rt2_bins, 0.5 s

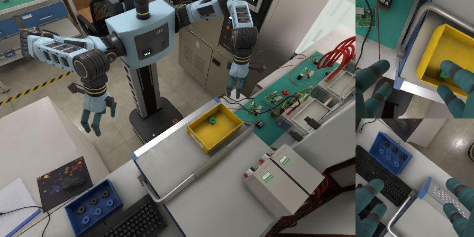R 424 -418 426, 6 -27 -96, -58 78 -25, 77, tips 19 -46 131, 19 47 131, -19 47 131, -19 -47 131. L 586 112 367, 23 -5 -97, 40 -91 14, 63, tips 19 40 131, 19 -39 132, -19 -39 132, -19 39 132. Camera 838 -410 976, -41 33 -85, 61 79 1

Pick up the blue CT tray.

0 138 63 76 98 135 191 126 128 134 128 128 121 128 128 121 128 128 135 128 119 149 132 124 141 199 69 128 135 128 128 121 128 128 121 128 128 135 128
